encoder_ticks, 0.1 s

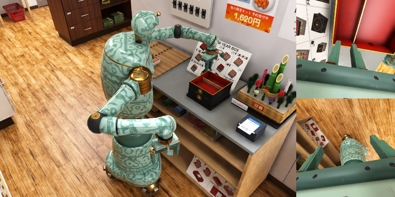R joints 105 135 -92 128 -130 114 -154, 165 -547 159, 1 0 -100, -94 -34 -1, 110. L joints 93 27 -80 86 125 -120 42, 544 133 168, 0 0 -100, -83 -56 0, 24. Torso joints 291. Base. Camera 68 -1249 1112, 3 76 -65, 100 -7 -4
3245,3579,996,3500,571,3349,290,110,3106,2360,1143,3027,3466,687,2529,24,291,0,0,2048

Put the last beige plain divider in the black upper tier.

3245,3579,997,3500,571,3349,290,110,3087,2423,1155,3059,3457,689,2483,24,291,0,0,2048
